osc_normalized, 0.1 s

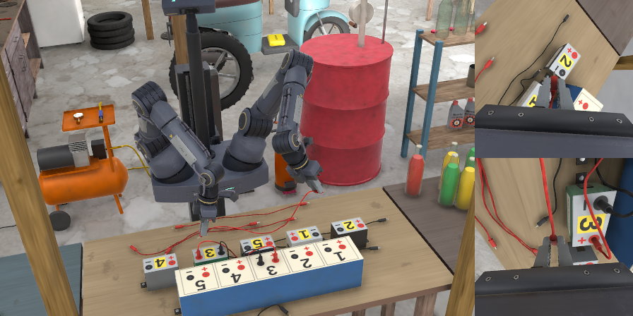R 444 -87 125, 2 -20 -98, 100 -2 2, 11. L 469 308 234, 4 48 -88, 80 52 32, 11. Base. Camera 1856 -227 1282, -83 16 -53, 22 97 -5

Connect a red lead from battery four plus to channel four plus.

[0.028, -0.039, 0.044, 0.085, -0.004, -0.002, 1.00, 0.060, -0.119, 0.060, -0.064, -0.065, 0.067, 1.00, 0.000, 0.000, 0.000]
